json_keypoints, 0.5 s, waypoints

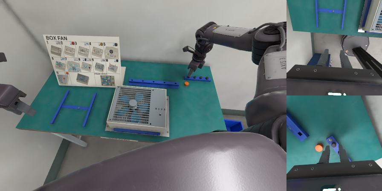R 542 -492 54, 0 0 -100, 59 -81 0, 25. L 397 282 297, 0 0 -100, -42 -91 -1, 33. Base. Camera 121 -23 653, 50 -17 -85, -32 -95 0
{"right": {"points": [542.5, -492.5, 174.4, 529.1, -473.8, 54.4, 555.6, -510.5, 54.3]}, "left": {"points": [396.5, 281.9, 417.1, 385.9, 258.3, 296.9, 408.3, 306.6, 297.2]}, "base": [0.0, 0.0, 0.000]}

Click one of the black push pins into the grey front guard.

{"right": {"points": [542.8, -490.8, 148.8, 529.4, -472.2, 28.9, 555.8, -508.8, 28.7]}, "left": {"points": [396.4, 281.9, 417.1, 385.8, 258.3, 296.9, 408.2, 306.6, 297.3]}, "base": [-0.1, 0.2, 0.000]}
